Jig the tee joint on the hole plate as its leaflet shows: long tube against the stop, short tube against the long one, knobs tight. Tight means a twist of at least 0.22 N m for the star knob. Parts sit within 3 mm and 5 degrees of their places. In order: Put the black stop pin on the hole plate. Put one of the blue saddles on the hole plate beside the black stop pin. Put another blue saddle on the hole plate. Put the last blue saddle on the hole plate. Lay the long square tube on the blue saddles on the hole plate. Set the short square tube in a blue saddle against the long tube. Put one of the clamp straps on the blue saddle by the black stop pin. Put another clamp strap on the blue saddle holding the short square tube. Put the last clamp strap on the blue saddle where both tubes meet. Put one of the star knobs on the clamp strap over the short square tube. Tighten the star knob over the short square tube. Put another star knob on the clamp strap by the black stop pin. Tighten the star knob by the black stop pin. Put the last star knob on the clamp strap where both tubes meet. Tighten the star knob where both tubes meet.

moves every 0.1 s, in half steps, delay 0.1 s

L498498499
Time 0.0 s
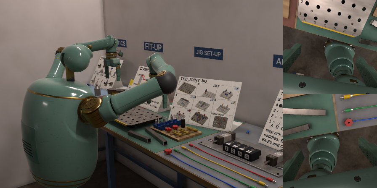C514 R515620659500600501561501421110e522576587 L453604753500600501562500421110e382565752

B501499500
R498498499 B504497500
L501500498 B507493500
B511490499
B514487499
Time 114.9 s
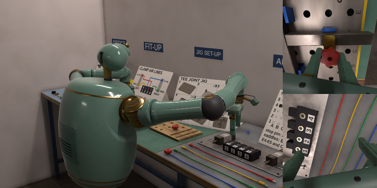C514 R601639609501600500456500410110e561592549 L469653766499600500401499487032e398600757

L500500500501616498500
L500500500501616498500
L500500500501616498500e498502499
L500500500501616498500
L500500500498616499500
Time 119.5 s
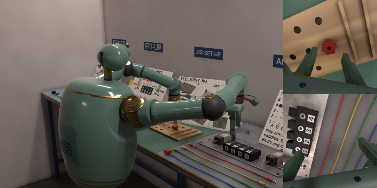C514 R601639609501600500456500410110e561592549 L542664717500600501500501400049e475586734

L502542501
L500528500
L497514501
hold
L498500499
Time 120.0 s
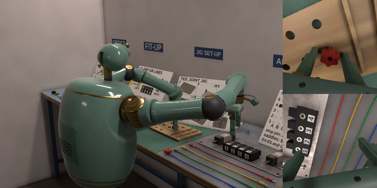C514 R601639609501600500456500410110e561592549 L542673717500600501500501400049e477592734

hold
L500498500500500500460
L500498500500500500460
L498500499500500500460
hold
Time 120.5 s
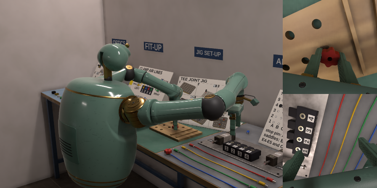C514 R601639609501600500456500410110e561592549 L542673717500600501500501400032e477592734

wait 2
L500478500500496500500
L497454501500488500500
L491424511500464500500
L481406525500438500500e469444511
L466410547500424500500e451452525
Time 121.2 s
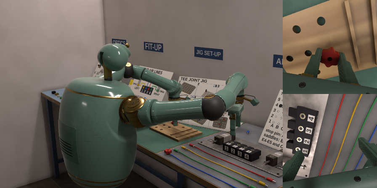C514 R601639609501600500456500410110e561592549 L541662719501600501518501402032e473583735

L450426568500418500500e437462539
L439446585499418502500e429480547
L434466594499418502500e426492548
L432480598500418500500e425498545
L432488598500416500500e425504541
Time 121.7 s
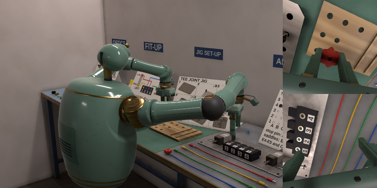C514 R601639609501600500456500410110e561592549 L527647739501600501580500440032e454578747

L430492597499418502500e432510535
L432492598499418502500e431516532
L429492599502418501500e433512527
L430494597502420501500e437516522
L430492597500420500500e443516518
